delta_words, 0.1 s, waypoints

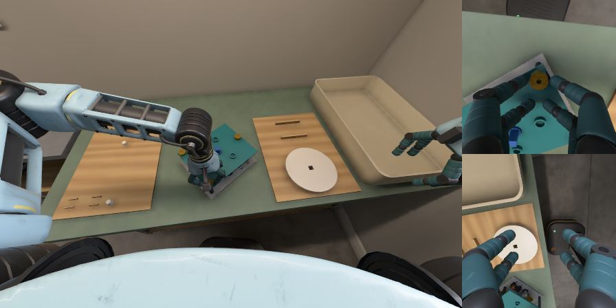R 432 314 173, 1 100 0, -3 0 -100, 63, tips 19 -40 131, 19 40 131, -19 40 131, -19 -40 131. L -75 455 211, -1 100 0, -98 -1 -21, 29, tips 19 22 130, 19 -23 131, -19 -13 128, -19 13 127. Base. Camera 1352, 0 84 55, 100 0 0

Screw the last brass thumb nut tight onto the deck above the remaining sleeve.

R right 0 tipaway 0 open 1t500499500i500501500m500501501r500500500 L left 6 near 3 ccw 19 open 1t500501501i500501500m500491503r500509503 B500500500
